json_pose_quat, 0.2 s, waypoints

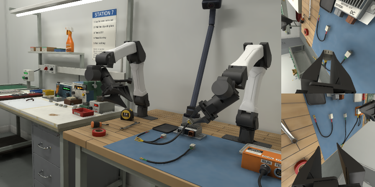R 356 -154 944, -1 70 -71, -1 71 70, 46. L 293 148 914, 24 -71 -66, -15 65 -75, 22. Camera 1124 542 1146, -77 -62 -15, -63 77 4
{"right": {"position": [0.356, -0.154, 0.944], "rotation": [0.002, 0.007, -0.925, -0.380], "gripper": 0.046}, "left": {"position": [0.293, 0.148, 0.914], "rotation": [0.080, -0.117, 0.904, -0.402], "gripper": 0.022}}

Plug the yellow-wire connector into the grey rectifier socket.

{"right": {"position": [0.349, -0.128, 0.946], "rotation": [0.001, 0.006, -0.897, -0.443]}, "left": {"position": [0.295, 0.132, 0.917], "rotation": [0.081, -0.118, 0.874, -0.464], "gripper": 0.012}}
